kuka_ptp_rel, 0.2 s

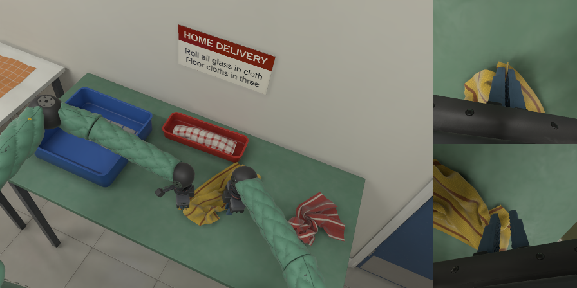R joints 90 55 -101 104 95 -78 -79, 751 -295 951, -9 11 -99, -80 -60 1, 16. L joints 89 16 -104 99 86 -76 29, 702 -120 905, 0 0 -100, 82 57 0, 3. Torso joints 713. Camera 115 -472 2140, 58 24 -78, 47 -88 8

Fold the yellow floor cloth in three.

R: PTP_REL {A1 -1.92, A2 -1.34, A3 -0.05, A4 0.28, A5 -0.77, A6 1.17, A7 -3.15}
R: GRIP(14.0)
L: GRIP(3.4)
